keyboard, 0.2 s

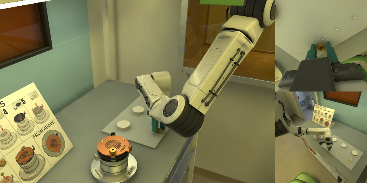R 92 659 950, 0 100 0, 82 0 58, 31. Base. Camera 688, 0 45 89, 100 0 0

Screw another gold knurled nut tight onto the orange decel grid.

> f3
